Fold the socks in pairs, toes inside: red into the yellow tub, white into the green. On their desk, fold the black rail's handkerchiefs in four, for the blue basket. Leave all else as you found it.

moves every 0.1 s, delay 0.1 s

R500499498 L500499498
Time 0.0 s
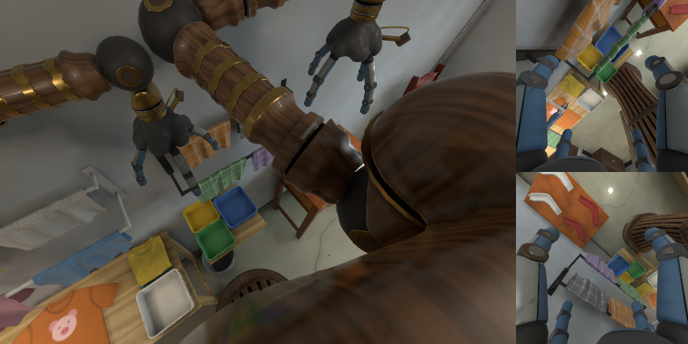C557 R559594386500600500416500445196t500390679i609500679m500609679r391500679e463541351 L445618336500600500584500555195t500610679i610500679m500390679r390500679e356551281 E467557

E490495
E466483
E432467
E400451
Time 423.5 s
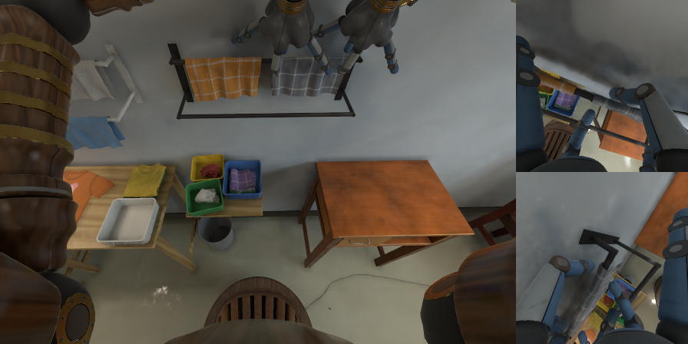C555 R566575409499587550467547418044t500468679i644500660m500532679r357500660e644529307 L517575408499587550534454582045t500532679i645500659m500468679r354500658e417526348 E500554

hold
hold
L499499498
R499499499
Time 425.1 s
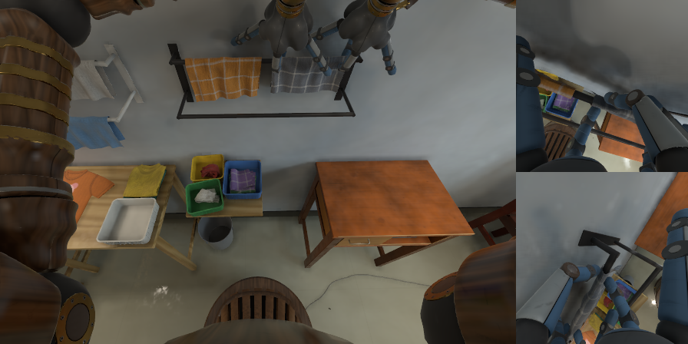C555 R566576410500587550467547418016t500482680i643500661m500517679r358500661e644530307 L517576409500586550533453582017t500519680i645500659m500483680r354500658e416527348 E500554

Rm499494500 L498499497499500501500t500498499m500507499
Rm499493499 Lm500507499
Rm499492499 L499500498500500500500t500495498m501504498
Rt500504498m499495497 Lt500490496i500500499m501508495r501500501
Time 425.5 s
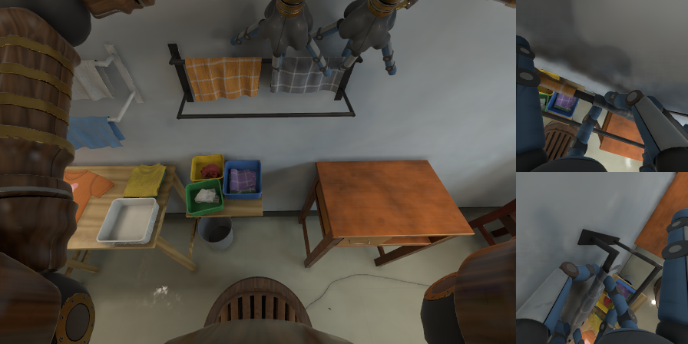C555 R566576410500587550467547418016t500480680i643500661m501515681r358500661e644530307 L517576409499587550534454582016t500521681i645500659m499485681r354500658e416526348 E500554

Rt500508497i502500498m499490495r498500498 Lt500488495i496500503m501511494r505500504
Rt500510496i497500502m499487493r502500501 Li493500506m501511494r508500507
Ri494500504r505500504 Li494500505r508500506
Ri494500504r505500504 Li496500503r508500506
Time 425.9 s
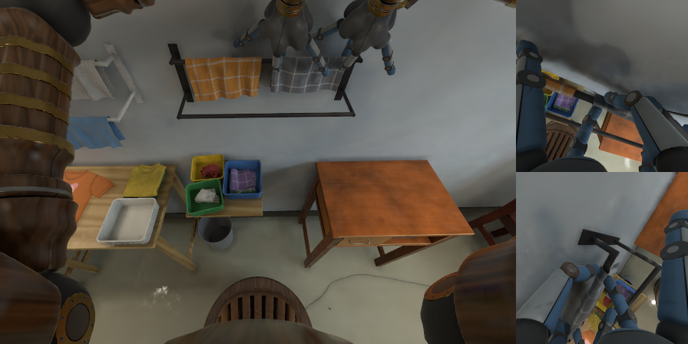C555 R566576410500587550467547418015t500481680i639500664m501515681r362500664e644530307 L517576409499587550533453582015t500519681i637500666m499485680r359500662e416526348 E500554

Ri497500502r503500502 Li497500502r508500506
Rr501500501 Lr508500505
Ri502500498 Li498500501r508500505
Rr499500499 Li496500502r505500503
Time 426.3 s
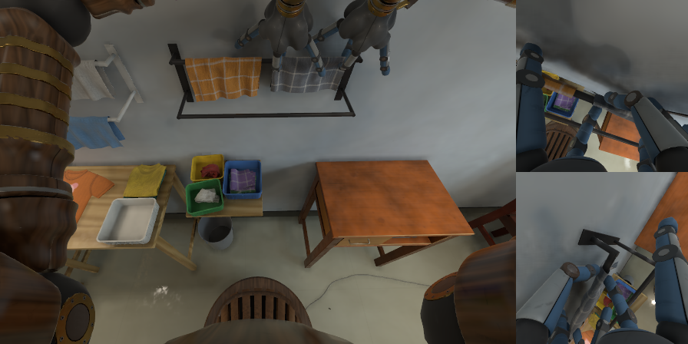C555 R566576410500587550467547418015t500481680i629500671m501515681r369500670e644530307 L517576409499587550533453582015t500519681i633500668m499485680r370500670e416526348 E500554

R499500499500500501500 Li496500503r506500503
Li495500503
R499499498 Lr504500502
Li499500500r503500502
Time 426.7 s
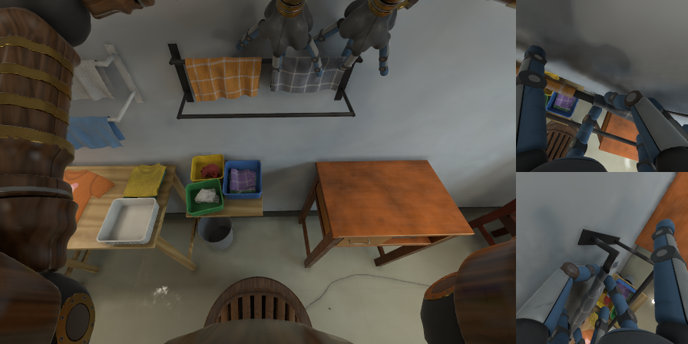C555 R566576410499587550467547418015t500481680i626500673m501515681r372500672e645530307 L517576409499587550533453582015t500519681i628500672m499485680r377500673e416526348 E500555

R498498498i506500496 L499499497i498500501
Li497500501r502500501
R499497497 L499498497i496500502
L499497496i497500502
R499496497 Li497500501
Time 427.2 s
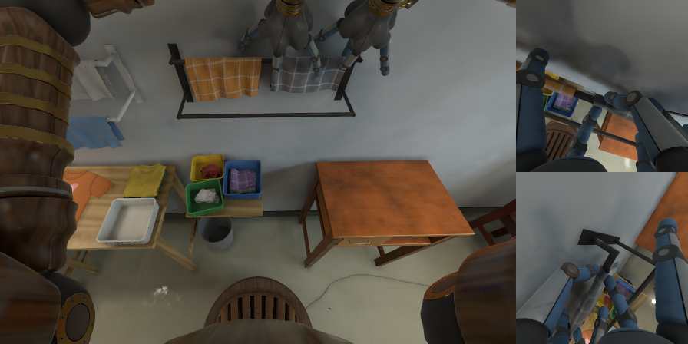C555 R566576410499587550467547418015t500481681i629500671m502515681r373500672e645530307 L517576409499587550533453582015t500519681i624500673m499485680r379500675e416526348 E500555

L499497496
R498496496 L499497496
L499497496
R499498498 L498498497
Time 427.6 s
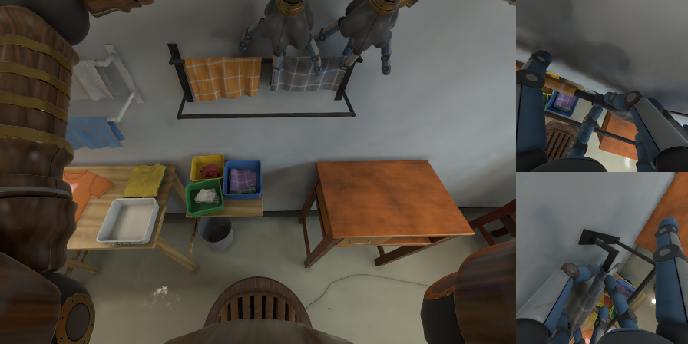C555 R566575409499587550467547418014t500482680i629500671m502515681r373500672e645530307 L517575408499587550533453582013t500519681i620500675m498486680r379500675e416526348 E500554

R499499499 L498499498
R499500499t500506497 L499500499500500500500
R499500500 L499501499
L499500499
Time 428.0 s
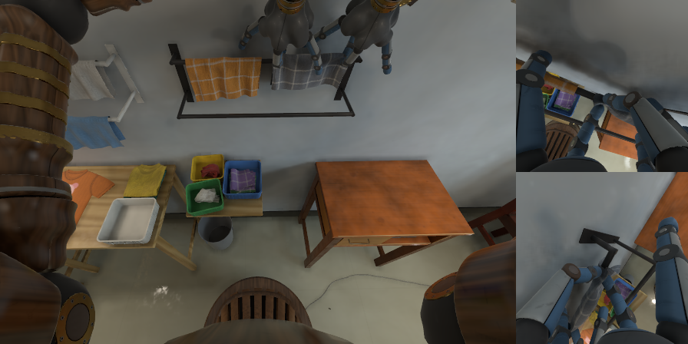C554 R566574409499587550467547418003t500485679i629500671m502508678r373500672e645529307 L517574408499586550533453582005t500516680i620500674m499491677r379500675e416525348 E500555

R499499499
L498500498
R499499499m499495497 L498500498
R498498498m499494497r495500496 L498499498
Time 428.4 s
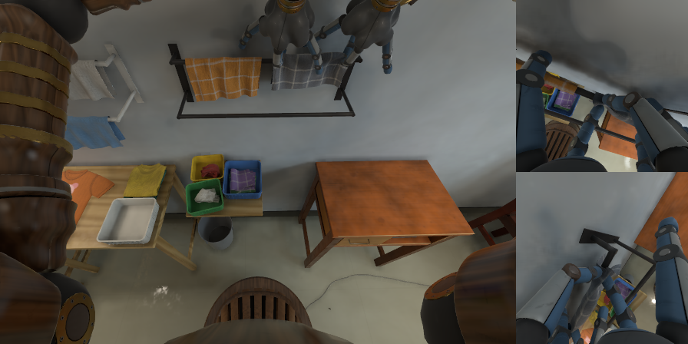C555 R566573409499587550467547418002t500486678i629500671m501508678r373500672e645529307 L517573408499586550533453582003t500514679i620500674m499492677r379500675e416525348 E500555

hold
R499498498t500501499i504500497m499497498r494500495 L499499498
Ri506500496r492500494 L499499498
R499498498i507500495r490500493
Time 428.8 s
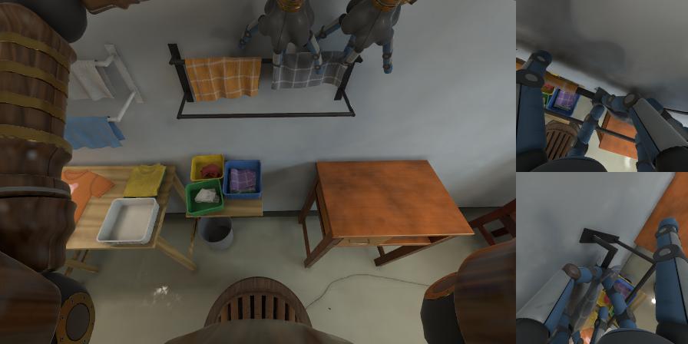C555 R566573408499587550467547418001t500487678i630500671m501507678r373500672e645529307 L517573408499587550533453582001t500513678i620500674m499492677r379500675e416525348 E500554

Ri507500495m499498499 L498499498
R498498498 L498498498
R498498498
R499497498r496500497 L499498498
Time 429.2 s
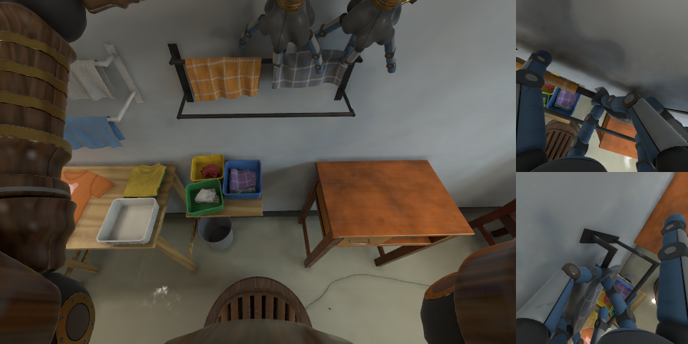C555 R566573408499587550467547418001t500487678i636500666m501507677r366500668e645529306 L517573407499587550533453582000t500512678i620500674m499492677r379500675e416525347 E500554

R499497497i501500499 L499497497
R499497497 L499497497
R498496497 L498497497
R498495497 L498496496
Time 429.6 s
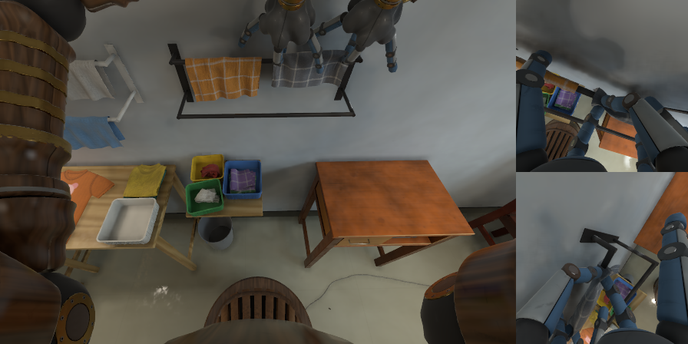C555 R566572408499587550467547418001t500487678i636500666m501507677r363500666e645528306 L517572407499587550533453582000t500512678i620500674m499492677r379500675e416524347 E500554

R498495496t500502500 L499495496
R499495496m499497499 L499495496
R499495497 L499495496
Rt500502499i503500498
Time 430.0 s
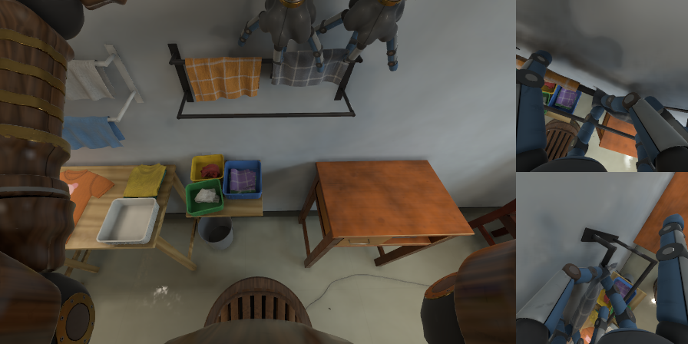C555 R566570407499587550467547418000t500487678i634500667m501507678r363500665e645528305 L517570406499587550533453582000t500512678i620500674m499492677r379500675e416523347 E500554

R498499498m499496498
Rt500503499i502500498r501500500
hold
Ri499500500
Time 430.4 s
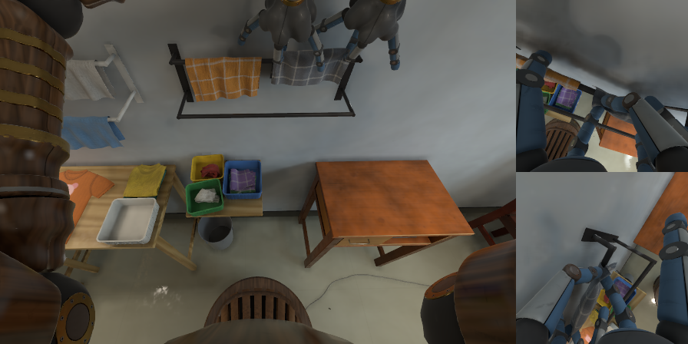C555 R566570406499587550467547418000t500487678i636500666m501507678r364500666e645528305 L517570405499587550533453582000t500512678i620500674m499492677r379500675e416523347 E500555

Rt500503498i495500503m499495497r498500498
Ri493500504
Ri492500505
Rr495500496
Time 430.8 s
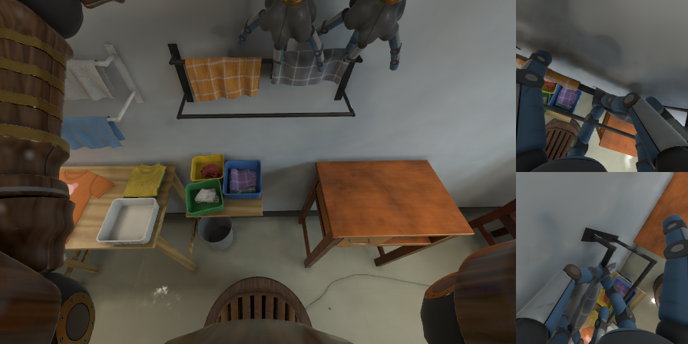C555 R566570406499587550467547418000t500487678i632500668m501507678r370500670e645528305 L517570405499587550533453582000t500512678i620500674m499492677r379500675e416523347 E500554

hold
R499493492t500506497i495500503m499491495r496500497e498494499 L499494493t500495497i499500501m501507496r501500500
R499485482498500499500i493500504r498500498 L499485484498500499500t500494497i497500502m501508496r503500501e501498500
R499480474497500499500t500507497i492500504m499490495r499500499 L498480476497500499500m501508495r503500502
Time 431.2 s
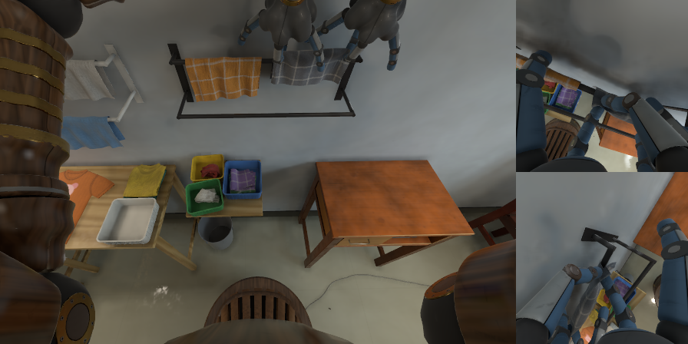C555 R566569405499587550467547418000t500487678i626500672m501507678r371500671e645526304 L517569404499587550533453582000t500512678i620500674m499492677r380500675e416522346 E500555

R499482470496500500500t500507496i493500503m499489494e502496494 L498483473496500500500i497500502r503500502
R499486468496500500500i495500502r497500498e504510500 L499486470495500500500i498500501m501508495
R500490466495500500500e505512500 L500490466495500500500i498500501
R500493464494501500500t500508496i498500501e504502495 L500493464495500500500r501500500
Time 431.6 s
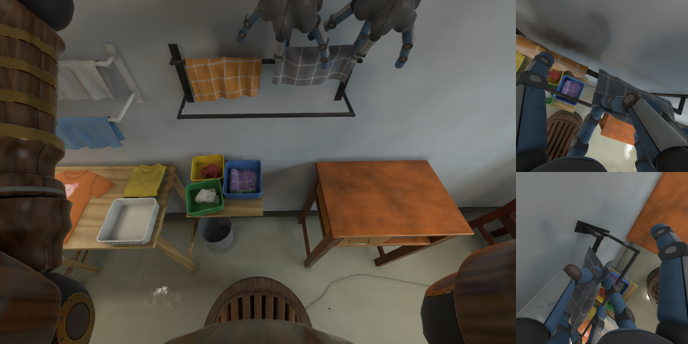C554 R566562393500589546467543416000t500487678i618500676m501506678r375500674e647525301 L517562394500589545533457584000t500512678i617500677m499493677r383500677e416519345 E500555

R500496462494501500500e505496489 L500496462494500500500r501500500
R501502460494500499500e507499488 L501502460494500500500
R505511458494500499500m499489493e511506485 L504511458494500500500
R508519462494500500500r497500498e513511484 L508520462494500500500
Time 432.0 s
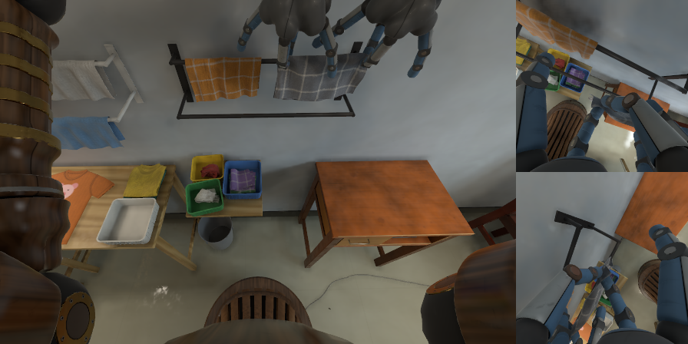C555 R566561377500592539467537413000t500487679i616500677m501507678r374500673e650524295 L517561377501592539533463587000t500512678i616500677m499493677r384500677e415517344 E500555

R511524469494500500500e513515486 L511525469494500501500
R513529477495500500500e513518487 L514530477495500501500
R515534483e514515481 L515534483
R516538486498500500500e514516479 L517538485
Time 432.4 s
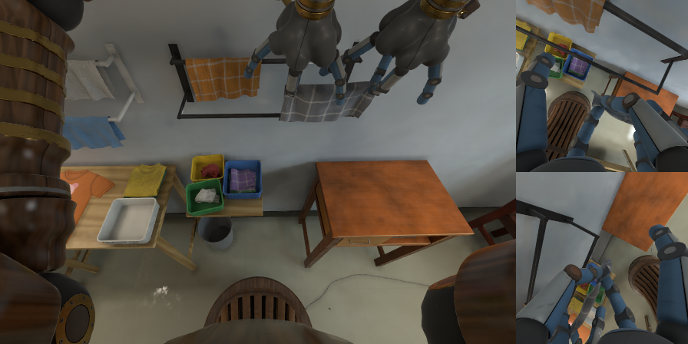C554 R571571364500595532467530411000t500488679i616500677m501507678r374500673e656530288 L522572364500595532533470589000t500512678i616500677m499493677r384500677e420521347 E500555

R518541486e514524480 L518541486499500499500
R519543489499500500500e515531481 L519544489
R520544493499500500500e513533483 L519544493
R520544496500500500500e511532483 L520544496
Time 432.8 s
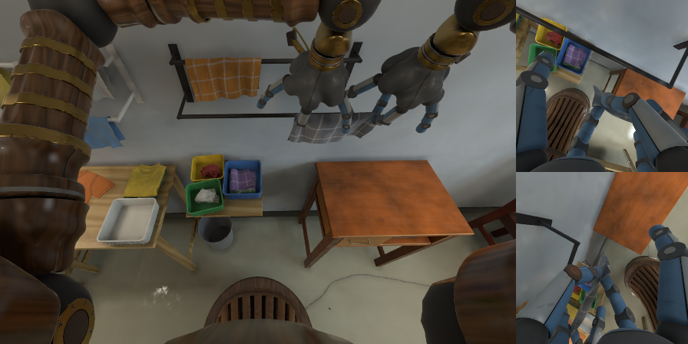C554 R579590358500595530467529410000t500488679i616500677m501507678r374500673e663540278 L530590358500595530533472590000t500512678i616500677m499493677r384500677e427529351 E500554

R519543498502500500500 L520543498501500500500
R519541498 L519542498502500499500
R520541498503500500500 L519541499503500499500
R520541499504500499500e506531477 L519541500504501499500
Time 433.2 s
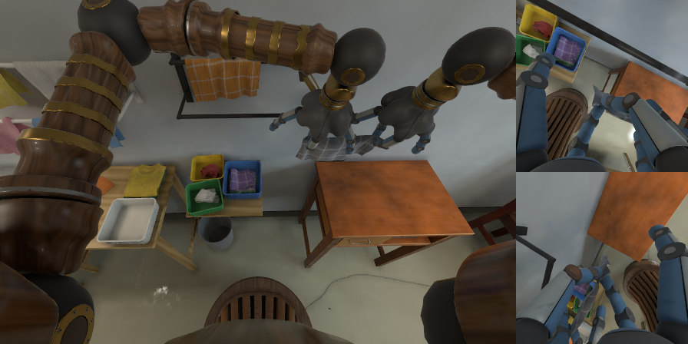C555 R588609358499595531467529410000t500488679i616500677m501507678r374500673e667555269 L539610358499595531533471590000t500512678i616500677m499493677r384500677e437538354 E500554

R519541500503500499500 L519541499
R519540500503500500500 L519540499503500499500
R520540500503500500500 L520540501503500500500
R521538499503501500500 L521539500503500500500
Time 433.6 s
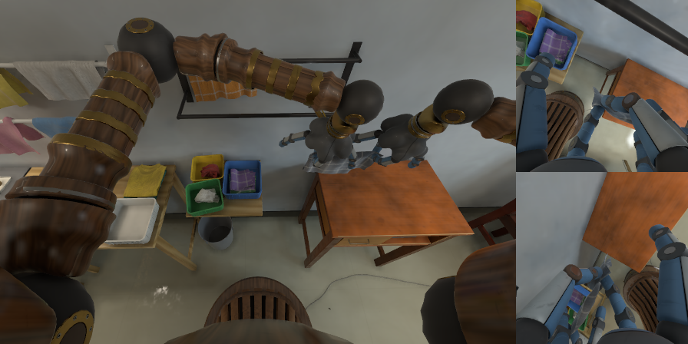C554 R597628358499594535467533412000t500488679i616500677m501507678r374500673e669569258 L548628358500594535533467588000t500512678i616500677m499493677r384500677e448548356 E500555

R521537500503501500500 L520538500503500499500
R520536500503500499500 L520536500
R520535500502500499500 L520534500502500499500
R520533500502500500500 L519534500503500499500
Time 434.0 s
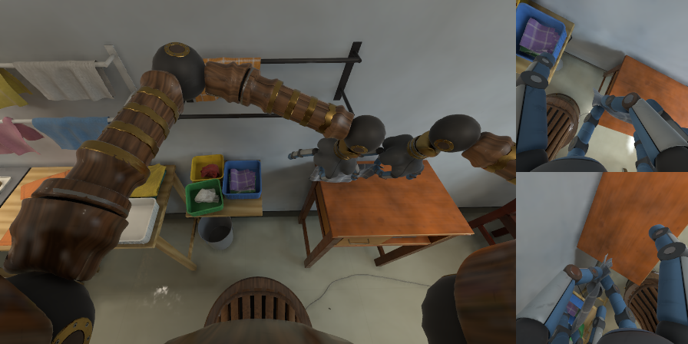C554 R606645359500592539467536413000t500488679i616500677m501507678r374500673e669581248 L558645359499592538533464587000t500512678i616500677m499493677r384500677e459558355 E500555

R520532500502500500500 L520533500
R520531499502501500500 L520531500502501499500
R519530500502501500500 L519529500502501500500
R519528500502500499500 L518528500502500499500
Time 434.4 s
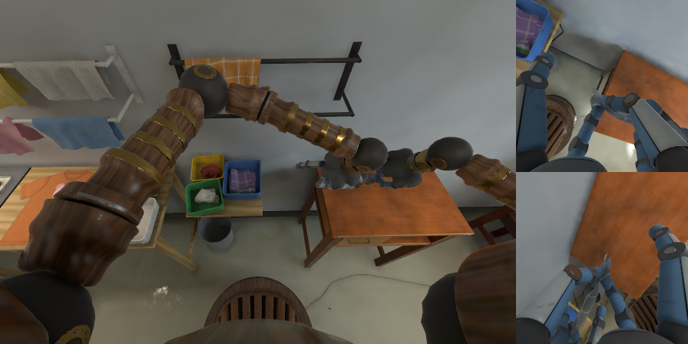C554 R616660359499591541466538414000t500488679i616500677m501507678r374500673e667590240 L567660359499591541533462586000t500512678i616500677m499493677r384500677e469567353 E500554

R518527500502500499500 L518527501502500499500
R517525500502500500500 L517526500502500499500
R517524500502500500500 L517523500502500499500
R512517499 L512517499
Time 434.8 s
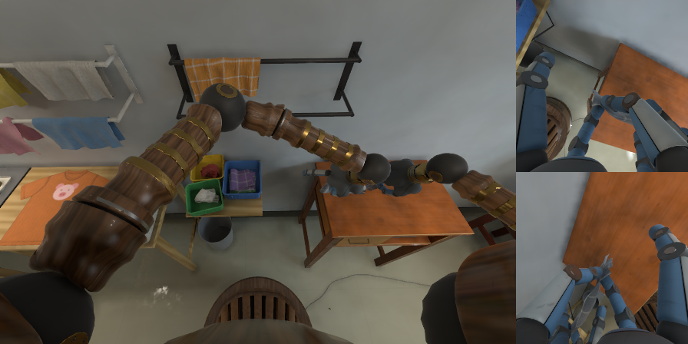C554 R624673360500590543467540415000t500488679i616500677m501507678r374500673e665596234 L575673360499590543533460585000t500512678i616500677m499493677r384500677e479575349 E500555

R505506499
R500499499
hold
hold
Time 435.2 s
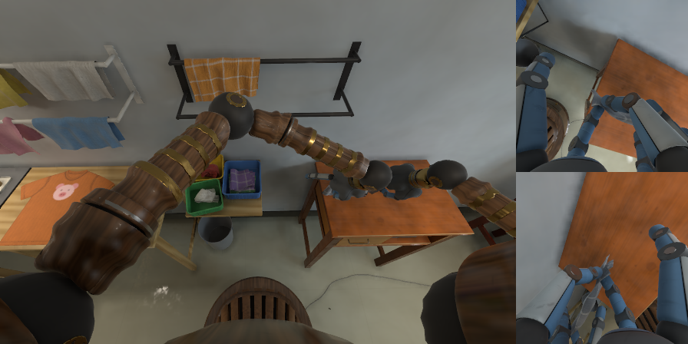C554 R628678360500590544467541415000t500488679i616500677m501507678r374500673e664597233 L578678360500590544533459585000t500512678i616500677m499493677r384500677e482578347 E500554

hold
L500499499
L500499499
R499498500 L500499499
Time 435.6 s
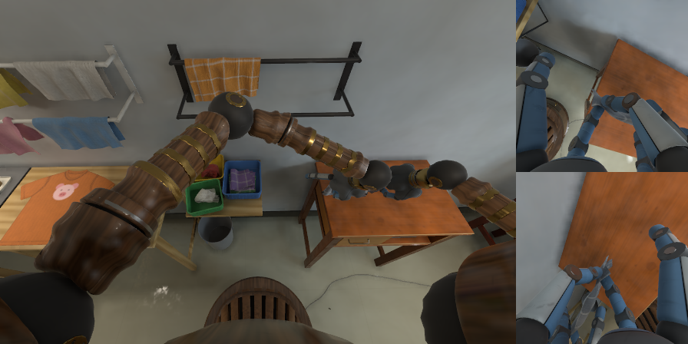C554 R628678360500590544467541415000t500488679i616500677m501507678r374500673e664598233 L579678360500590544533459585000t500512678i616500677m499493677r384500677e482578347 E500554

hold
hold
hold
hold
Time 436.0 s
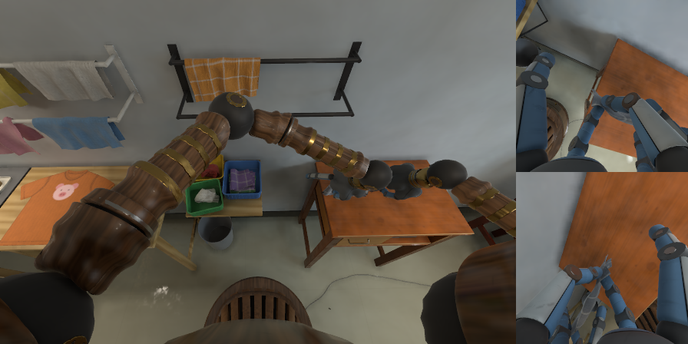C554 R628678360500590544467541415000t500488679i616500677m501507678r374500673e664597233 L579678360500590544533459585000t500512678i616500677m499493677r384500677e482578347 E500554

hold
hold
R499500499 L499500499
R499507498 L498507498501500500500
R499514497501500500500 L497515497
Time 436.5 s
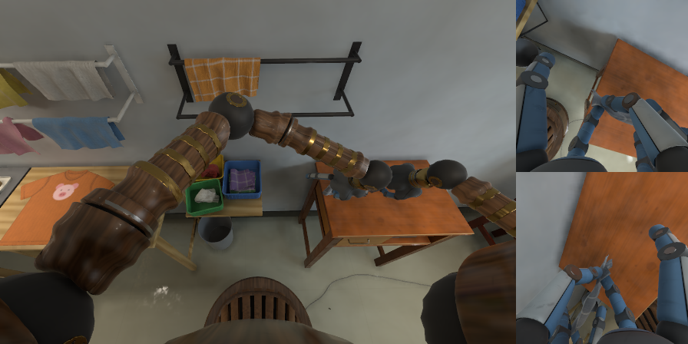C554 R628678360500590544467541415000t500488679i616500677m501507678r374500673e664598233 L579678360500590544533459585000t500512678i616500677m499493677r384500677e482578347 E500554

R499518495 L497518495501500501500
R498519494501500500500e499502499 L498518494
R499518492e503491502 L498519492502501500500
R499517490501500500500e505486502 L498518490
